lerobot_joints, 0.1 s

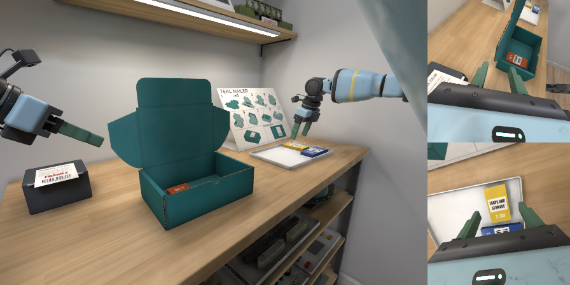R joints 115 77 -85 71 89 -75 -2, 532 -638 887, 26 -2 -97, -8 -100 0, 83. L joints 105 42 -63 84 116 -65 -48, 611 127 994, 12 -81 -57, -99 -14 -1, 44. Torso joints 364. Base. Camera 166 203 1086, 71 -65 -26, -68 -73 -1
{"right_j1.pos": 115.2, "right_j2.pos": 76.9, "right_j3.pos": -84.7, "right_j4.pos": 70.7, "right_j5.pos": 89.1, "right_j6.pos": -75.1, "right_j7.pos": -2.0, "right_grip.pos": 75, "left_j1.pos": 104.9, "left_j2.pos": 42.1, "left_j3.pos": -62.8, "left_j4.pos": 84.2, "left_j5.pos": 115.5, "left_j6.pos": -65.0, "left_j7.pos": -47.9, "left_grip.pos": 40, "t1.pos": 363.7, "forward.pos": 0.0, "left.pos": 0.0, "turn_left.pos": 0.0}

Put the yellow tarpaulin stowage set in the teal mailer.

{"right_j1.pos": 114.0, "right_j2.pos": 76.4, "right_j3.pos": -84.9, "right_j4.pos": 70.4, "right_j5.pos": 89.0, "right_j6.pos": -73.7, "right_j7.pos": -1.3, "right_grip.pos": 68, "left_j1.pos": 104.9, "left_j2.pos": 42.0, "left_j3.pos": -62.8, "left_j4.pos": 84.2, "left_j5.pos": 115.5, "left_j6.pos": -65.0, "left_j7.pos": -47.9, "left_grip.pos": 40, "t1.pos": 363.7, "forward.pos": -0.1, "left.pos": 0.0, "turn_left.pos": 0.0}
